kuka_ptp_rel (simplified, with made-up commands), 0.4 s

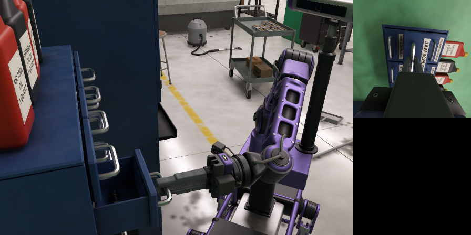R joints -22 32 -17 83 -100 53 30, 731 -70 23, 71 -71 1, -1 0 100, 10. Torso joints 60. Camera 1144 175 435, -78 -41 -48, -46 89 -1

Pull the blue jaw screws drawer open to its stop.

PTP_REL {A1 -4.03, A2 -3.64, A3 0.86, A4 5.65, A5 0.02, A6 4.62, A7 1.00}
GRIP(0.4)
